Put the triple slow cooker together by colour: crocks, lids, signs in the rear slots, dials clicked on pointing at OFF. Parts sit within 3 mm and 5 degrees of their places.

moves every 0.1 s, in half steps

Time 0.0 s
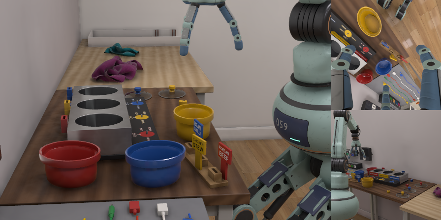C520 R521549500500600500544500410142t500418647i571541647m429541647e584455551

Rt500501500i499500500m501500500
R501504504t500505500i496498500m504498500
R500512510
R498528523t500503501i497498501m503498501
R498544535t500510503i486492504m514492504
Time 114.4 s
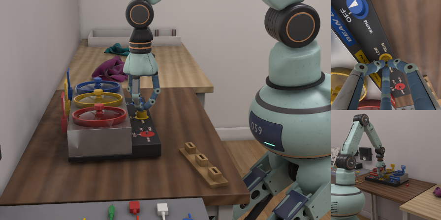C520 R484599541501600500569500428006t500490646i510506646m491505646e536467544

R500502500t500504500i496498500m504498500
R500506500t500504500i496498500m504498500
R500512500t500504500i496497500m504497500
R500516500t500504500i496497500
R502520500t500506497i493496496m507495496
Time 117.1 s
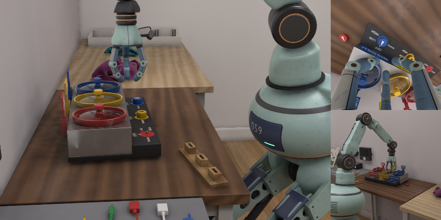C520 R472585569501600493510493401033t500475647i521512647m479512647e536467556

R448510618495580493500t500501500
R450524614495578493500
R453540607497572492500
R463556585497558494500
R474570561497542496500
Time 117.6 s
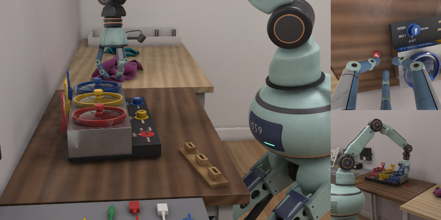C520 R460593598502599487445490417032t500476647i521512647m479512647e521480573

R485568533500522498500
R494560511500508500500
R500544500
R500526500
R500512500502500500500
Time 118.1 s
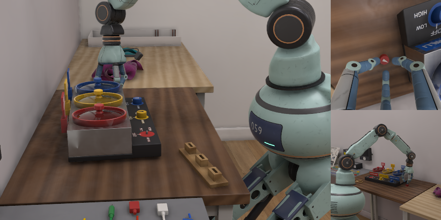C520 R458606602501599485437489423032t500476647i521512647m479512647e515489578

hold
hold
hold
R500504500
R500512498500502500500
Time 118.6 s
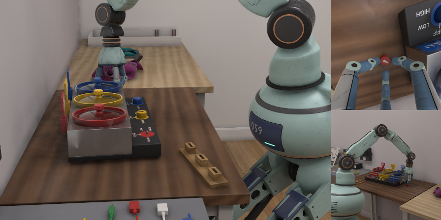C520 R458608602501599486436490423032t500476647i521512647m479512647e515489578

R500522498500504500500
R502528500500504500500
R500524500
R500514500
R500506500
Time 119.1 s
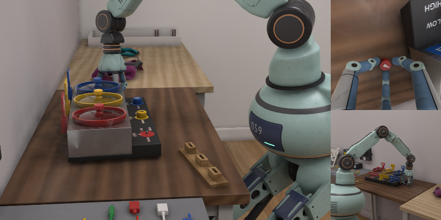C520 R458613602501599486435490425032t500476647i521512647m479512647e513492578

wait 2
Rt500505500i496497500m505497500
hold
Rt500505500i496497500
Rt500501500i498499500m501500500
Rt500505498i493497497m507496497
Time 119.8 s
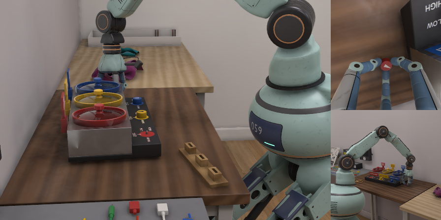C520 R458613602501599486435490425025t500480647i519510647m482510647e513492578

Rt500510495i487493493m513492493
Rt500514493i483490490m518490490
R500490500t500513494i484491491
R500478500
R500456500i485491492
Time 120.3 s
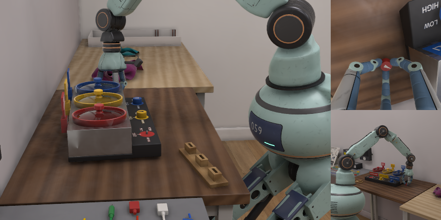C520 R458611602501599486435490425022t500482646i517510646m483509646e513491578

R502438498500502500500
R506422485500504500500
R511412468500506500500
R519410442502512498500
R527416419502518498500
